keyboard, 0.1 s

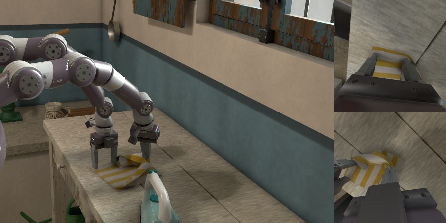R -43 701 1501, 8 95 29, 97 -1 -22, 3. L -204 771 1553, 0 100 0, 80 0 60, 70. Camera 795, 2 34 94, 100 -5 0

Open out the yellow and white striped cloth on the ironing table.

R> x3 L> a1 f1
